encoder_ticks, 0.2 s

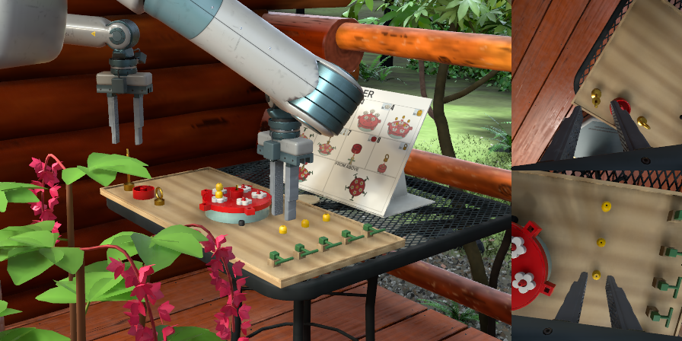R joints 28 52 -50 106 -126 86 65, 492 -355 790, 0 0 -100, -39 -92 0, 32. L joints 65 31 -86 100 -112 85 87, 571 131 876, 0 0 -100, 31 -95 0, 49. Torso joints 820. Camera -816 -1031 1292, 84 48 -27, 50 -87 0
2372,2636,1474,3250,613,3025,2788,32,2790,2404,1073,3188,768,3014,3040,49,820

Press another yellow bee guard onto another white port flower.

2364,2628,1469,3234,602,3010,2782,32,2790,2404,1073,3187,768,3014,3040,49,820
